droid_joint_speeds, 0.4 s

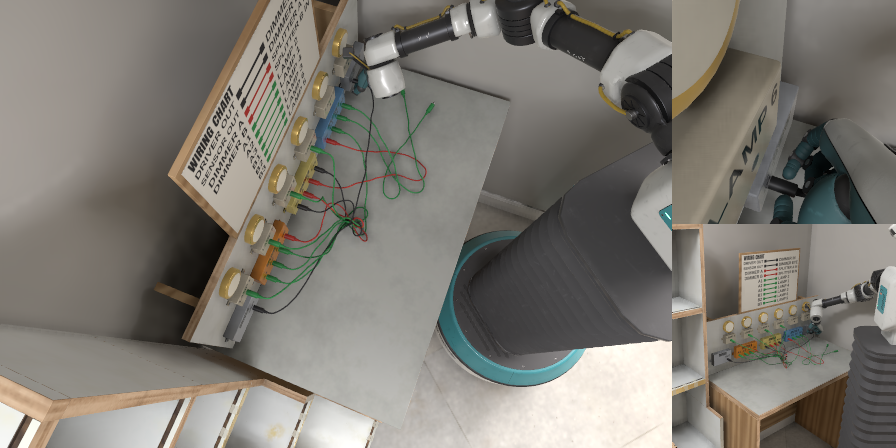R joints -15 65 65 -148 63 -35, 256 -704 847, 42 -26 -87, -75 -63 -18, 7, tips 15 32 106, 18 62 109, 6 45 62, -10 43 56, -21 42 51. Torso joints 449. Base. Camera 581 -51 1985, -8 -28 -96, -89 46 -6

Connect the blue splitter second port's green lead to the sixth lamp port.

[-0.24, 0.20, 0.19, 0.18, 0.01, 0.19, 0.90, 0.005, -0.003, 0.002, 0.000, 0.004, -0.001, 0.000, -0.005, 0.022, 0.000, -0.004, 0.013, -0.001, -0.004, 0.011, 0.000, 0.000, 0.000, 0.000]
